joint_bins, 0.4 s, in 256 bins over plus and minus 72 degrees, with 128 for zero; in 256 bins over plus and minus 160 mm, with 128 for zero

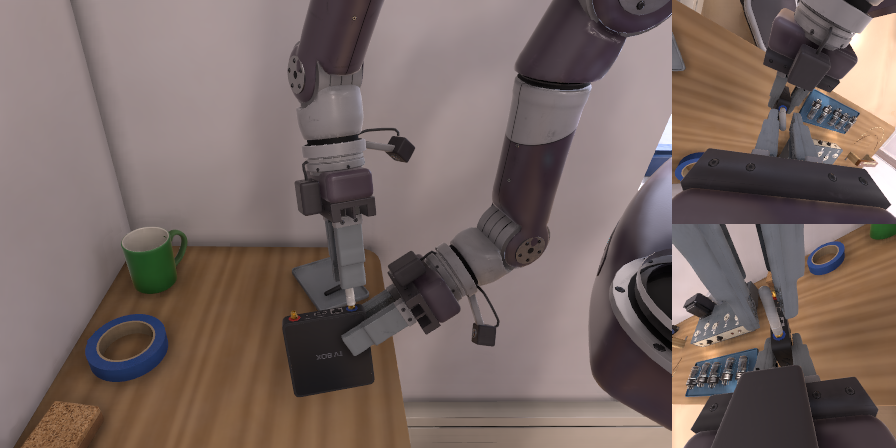R joints -46 40 64 77 -15 -60 21, 350 180 142, 42 75 -51, 72 -62 -31, 25. L joints -7 36 22 99 -8 44 76, 372 170 218, -33 14 -94, -82 45 35, 19. Torso joints 853. Camera 101 486 553, 57 -61 -54, -72 -69 3

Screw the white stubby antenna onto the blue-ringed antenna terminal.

128 128 128 128 128 128 128 41 128 127 130 126 128 129 212 51 128
